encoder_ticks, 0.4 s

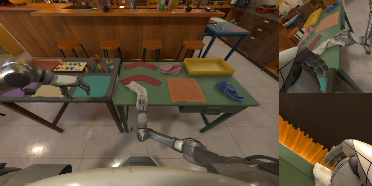R joints 18 12 -66 60 -114 -87 135, 537 -7 795, 100 0 0, 0 0 100, 76, tips 11 4 134, 25 96 136, 6 97 135, -11 96 131. L joints 8 87 -5 135 99 -58 -15, 461 343 1000, 0 0 -100, -50 87 0, 69, tips 12 -8 134, 25 -94 135, 7 -93 135, -11 -94 131. Torso joints 721. Base. Head 0 50. Camera 131 2 1415, 64 0 -77, 0 -100 0
2249,2185,1295,2732,755,1053,3582,76,11,4,134,25,96,136,6,97,135,-11,96,131,2140,3035,1995,3579,3172,1384,1874,69,12,-8,134,25,-94,135,7,-93,135,-11,-94,131,721,0,0,2048,2047,2616

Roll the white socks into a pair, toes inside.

2231,2196,1287,2772,758,1061,3556,63,12,11,134,25,89,136,6,89,135,-11,87,131,2140,3035,1995,3579,3172,1384,1874,69,11,-8,134,25,-94,135,7,-93,135,-11,-95,131,721,0,0,2048,2047,2616
